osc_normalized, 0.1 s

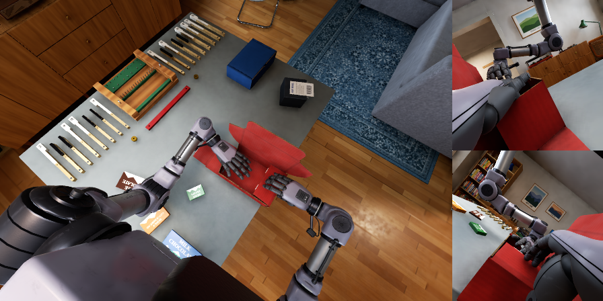R 358 -96 832, 2 56 -83, 2 83 56, 73, tips 15 3 124, 25 91 125, 5 90 125, -15 91 122, -37 90 109. L 346 103 771, -25 -47 -84, 6 86 -50, 30, tips 57 -103 74, 30 -143 97, 5 -153 102, -20 -145 97, -44 -122 85. Base. Camera 204 28 1523, 26 17 -95, 55 -84 0

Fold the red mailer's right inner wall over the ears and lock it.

[0.001, 0.013, -0.035, -0.048, 0.000, 0.000, -0.30, 0.000, 0.011, 0.000, -0.003, -0.009, -0.003, 0.000, -0.007, 0.000, 0.000, -0.011, 0.000, 0.003, -0.011, -0.003, 0.000, 0.000, 0.000, 0.000, 0.000, 0.000, 0.39, -0.009, 0.000, -0.002, 0.000, 0.000, 0.000, 0.000, 0.000, 0.000, 0.000, 0.000, 0.000, 0.000, 0.000, 0.000, 0.000, 0.000, 0.000]
